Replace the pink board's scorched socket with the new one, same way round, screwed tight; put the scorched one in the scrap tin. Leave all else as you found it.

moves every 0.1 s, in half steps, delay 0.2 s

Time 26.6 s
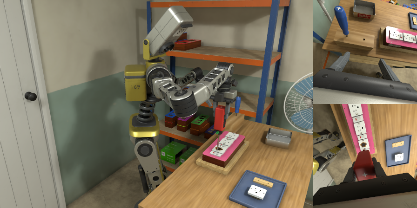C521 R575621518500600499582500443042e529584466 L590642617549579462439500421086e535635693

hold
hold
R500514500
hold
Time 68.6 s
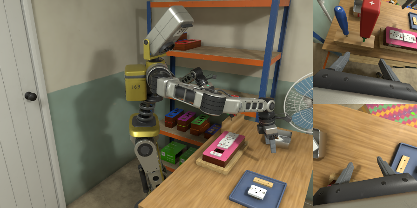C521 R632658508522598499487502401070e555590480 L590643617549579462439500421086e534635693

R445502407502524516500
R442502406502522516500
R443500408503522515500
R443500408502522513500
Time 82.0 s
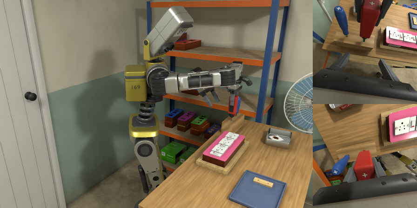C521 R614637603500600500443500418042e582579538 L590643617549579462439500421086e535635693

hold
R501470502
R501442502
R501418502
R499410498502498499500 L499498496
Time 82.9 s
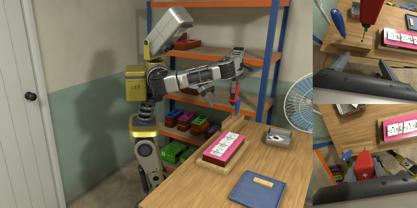C521 R612614599501600500450501413042e580568534 L590641611550575456435499424086e535637691

R456498399498438501500 L494464396471528477500
R455500397498438501500 L492462394471528477500
R453500398500438503500 L491462395471528477500
R456500399500438503500 L492462397471528477500
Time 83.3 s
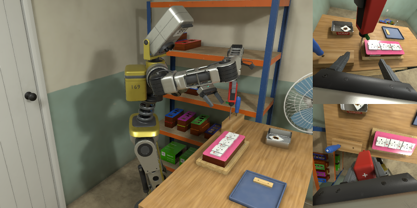C521 R603612579501600500491500400042e576568513 L589633590549555432420496439086e537642682

R461500409498442501500 L497470401472526478500
R466500423500452500500 L502480407477520482500
R474498444500464500500 L510496421486512488500
R483498463498476501500 L517508435494506495500
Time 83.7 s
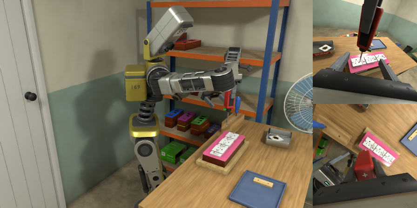C521 R595612560501600501532500405042e567572494 L588627568542533415410499455086e539646671

R493500483 L522516445
L520518453
R500498500 L517516463
L511512475499500498500
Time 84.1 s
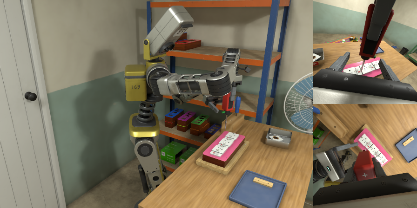C521 R593612555500600500542500409042e564573490 L592630556540530413409500458086e542647661

L505506486
L502502496500500500500
hold
hold
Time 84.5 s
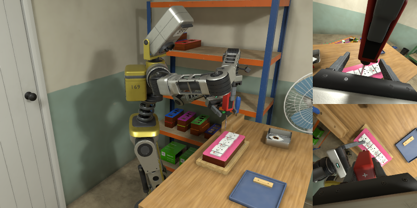C521 R593612555500600500542500409042e564573490 L594631552540529413409500458086e543647658

L510500507
L522500514
L525500514
L520500510
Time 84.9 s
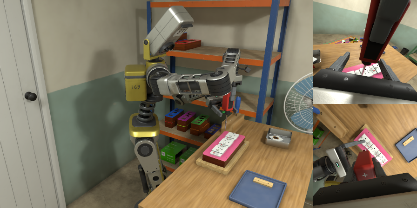C521 R593612555500600500541500409042e564573490 L596631553540529413409500458086e544646659

L515498507
hold
L501500502
hold
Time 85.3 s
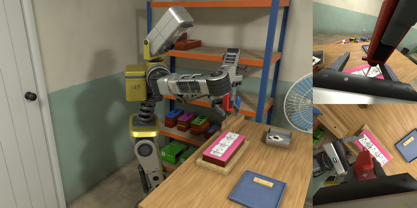C521 R593612555501600500541500409042e564573490 L599631555540529413409500458086e545644660

L500500503
L485496511
L470490524
L459484549501498502500
R499498498500498500500 L460484574505496504500e477496564
R491500481500490500500 L472498584511490509500
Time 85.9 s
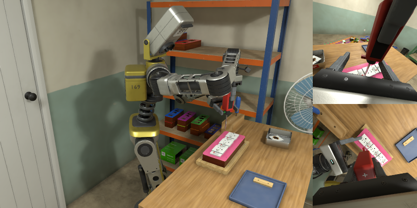C521 R593612555500600500541500409042e564573490 L595630558540529413409500458086e542646665

R483502463500482500500 L488512583518484514500
R473502443500476500500 L498522578520482517500
R467502430500470500500 L500524579520480518500
R463504425500466500500 L500526579521480519500
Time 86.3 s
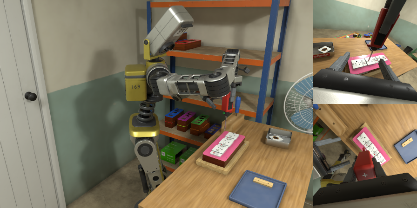C521 R590613550500600500550500413042e559575484 L590630576545540420413498450086e538644677

R463504425501466502500 L500526579523480518500
R466504426500466503500 L500524579523480518500
R465506429498468501500 L500524579522478516500
R467510435500474500500 L500524579522478516500
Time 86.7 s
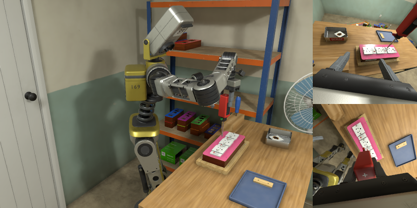C521 R583614534500600501569501428042e544579473 L590635593549558435422496437086e536640685

R472514441500480500500 L501524576522480516500
R481514457498488501500 L499520567519484516500
R487510472498492501500 L500516554517486513500
R493502488 L499514540511490509500
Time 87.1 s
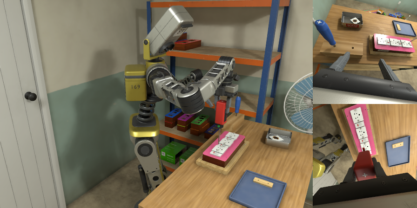C521 R576616520500600501581501441042e531583467 L590640609550572453433498426086e535636691

L500508527507492507500
R500498500 L499504513
hold
L500500500
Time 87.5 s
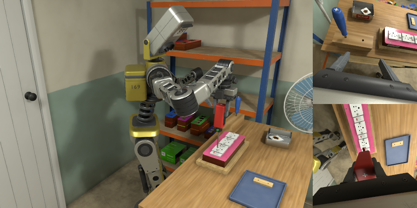C521 R575617518499600500582501443042e529583466 L590642617548579462438500421086e535635693

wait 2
R501500502 L500500500
R504506505
R505508506
R504506505
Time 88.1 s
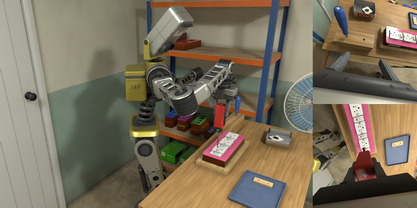C521 R575618518499600500582501443042e529583466 L590642617548579462438500421086e535635693

R501506502
R500506500
R499506498
R498506501
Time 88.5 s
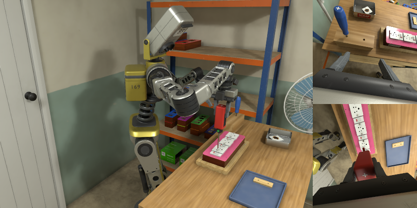C521 R576620519499600500582501443042e530583467 L590643617548579462438500421086e535635693

R498506501
R498508501
R500508500
hold
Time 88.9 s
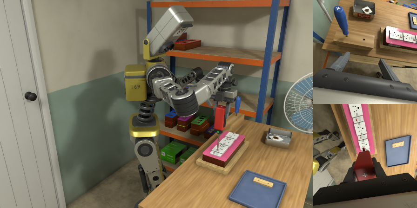C521 R576620519500600499582500443042e530583467 L590642617548579462438500421086e535635693

hold
hold
R500510500
hold
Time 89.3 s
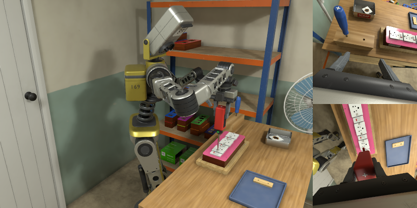C521 R576621519499600500582500443042e530584467 L590643617548579462438500421086e535635693

hold
R500512500
hold
hold
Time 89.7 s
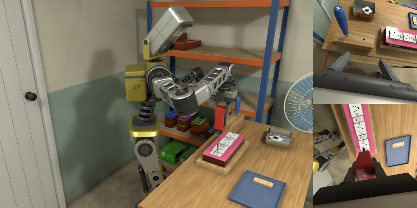C521 R576621519499600500582500443042e530584467 L590643617548579462438500421086e535635693

hold
hold
hold
hold
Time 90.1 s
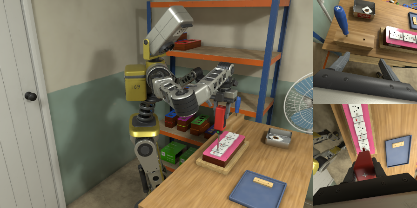C521 R576621519499600500582500443042e530584467 L590643617548579462438500421086e535635693

hold
hold
R498512501
hold
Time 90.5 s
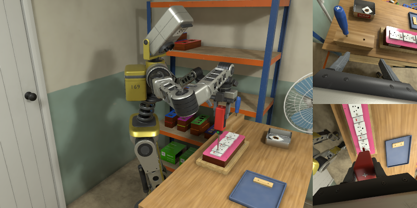C521 R576621519499600500582500443042e530584467 L590642617548579462438500421086e535635693

hold
hold
R500510500
hold
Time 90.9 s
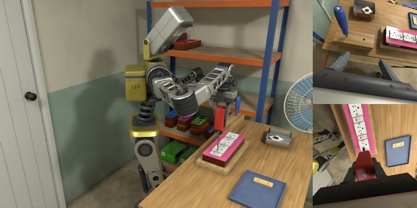C521 R576621519500600499582500443042e530584466 L590642617548579462438500421086e535635693

hold
R500512500
hold
hold
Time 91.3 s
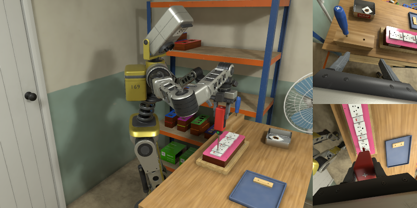C521 R576621519500600499582500443042e530584466 L590642617548579462438500421086e535635693

hold
hold
hold
hold
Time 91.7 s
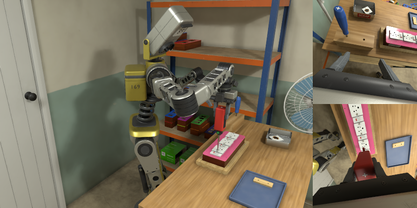C521 R576622519500600499582500443042e530584466 L590642617548579462438500421086e535635693

hold
hold
hold
R498510501
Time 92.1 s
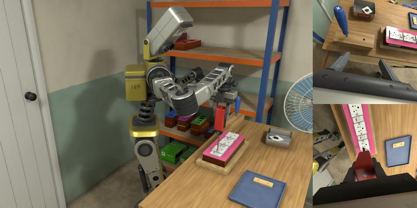C521 R576622519500600500582500443042e530584466 L590642617548579462438500421086e535635693

hold
hold
R500512500
hold
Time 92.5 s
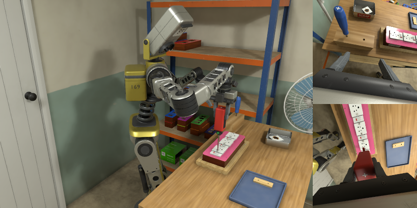C521 R576622519500600499583500444042e530584467 L590642617548579462438500421086e535635693

hold
hold
hold
R499506498503504500500
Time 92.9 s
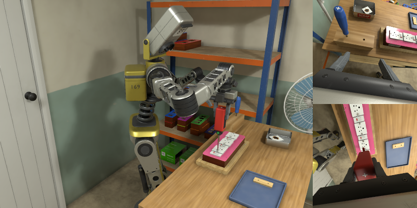C521 R576622519500600499583500445042e530584466 L590642617548579462438500421086e535635693

R499502498503502500500
R498500501503500500500
R498498501500498500500
R498498501500496500500
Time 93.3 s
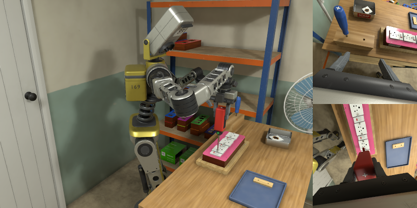C521 R576622519500600500584500445042e529584466 L590643617548579462438500421086e535635693

R500498500501496502500
R500496500501496502500
R500494500501496502500
R498488501500500500500
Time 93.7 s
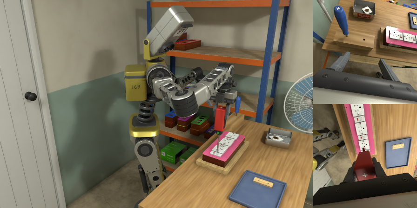C521 R576622519500600500585500448042e529584466 L590642617548579462438500421086e535635693

R500482503500506500500
R504480505500510500500
R508482511499510498500
R520490527
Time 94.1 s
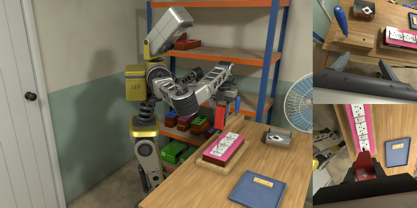C521 R576619519499600500583501445042e530583467 L590642617548579462438500421086e535635693

R531496542
R529500543
R521500532
R509500516502500499500
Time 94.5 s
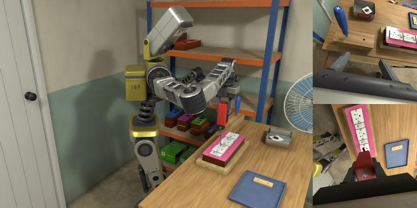C521 R581618526500600500582500443042e540582470 L591643617548579462438500421086e535635693

hold
R500498500
hold
R500498500
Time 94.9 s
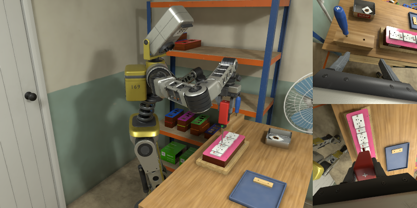C521 R582618528501600500582500443042e542582471 L590642617548579462438500421086e535635693

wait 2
R499504498
R498510497
R499512498
R500510500
R500508500
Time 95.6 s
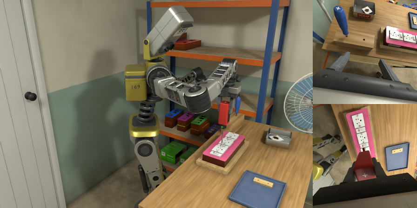C521 R582619528500600500582500443042e541582471 L590643617548579462438500421086e535635693

R500506500
R500506500
R500510500
hold
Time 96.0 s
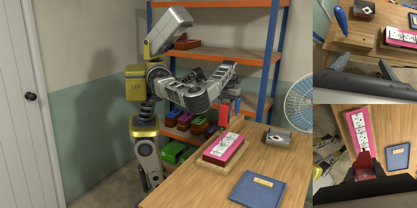C521 R582621528501600500582500443042e541583471 L590642617548579462438500421086e535635693

R500512500
hold
hold
hold
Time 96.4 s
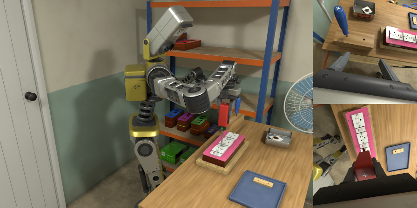C521 R582621528501600500582500443042e541583471 L590642617548579462438500421086e535635693

hold
R499512498
hold
R500512500
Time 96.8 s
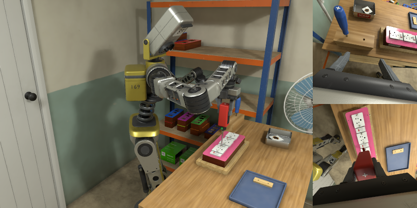C521 R582621528501600500582500443042e541583471 L590643617548579462438500421086e535635693

R502512499
hold
hold
R499512498
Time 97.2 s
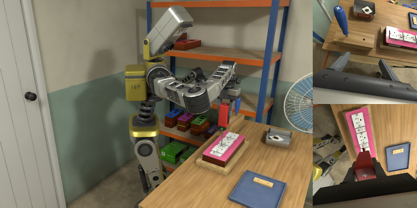C521 R582621528500600500582500443042e541583471 L590642617548579462438500421086e535635693

hold
hold
hold
R500512500
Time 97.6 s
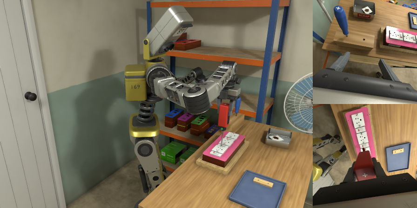C521 R582621528501600500582500443042e541583471 L590642617548579462438500421086e535635693

R500514500
hold
hold
hold
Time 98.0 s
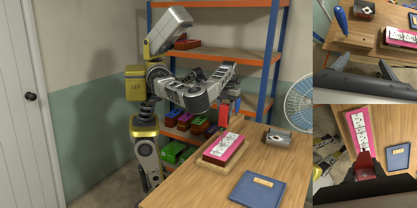C521 R582621528501600500582500443042e541583471 L590642617548579462438500421086e535635693

hold
hold
hold
hold
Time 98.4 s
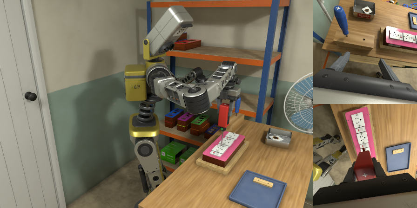C521 R582622528501600500582500443042e541583471 L590642617548579462438500421086e535635693

R500514500
hold
hold
hold
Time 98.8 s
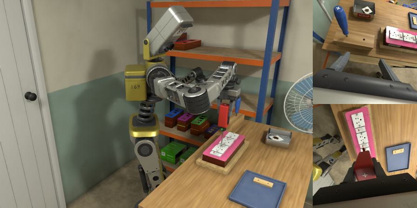C521 R582622528501600500582500443042e541583471 L590642617548579462438500421086e535635693

hold
hold
hold
hold
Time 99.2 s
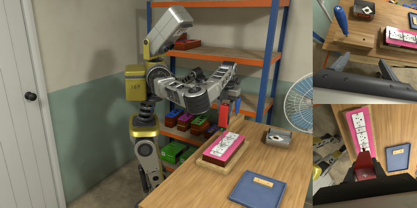C521 R582622528500600500583500444042e541583471 L590642617548579462438500421086e535635693

hold
hold
R500514497
hold
hold
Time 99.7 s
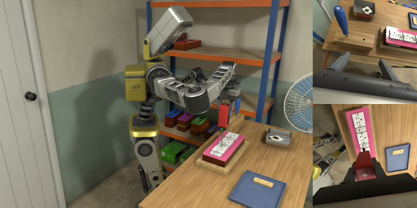C521 R582622528501600500583500445042e541583471 L590642617548579462438500421086e535635693

R500508497500502500500
R499504498500500500500
R499502498500496500500
R500498500500492500500
R500488500
R501476502
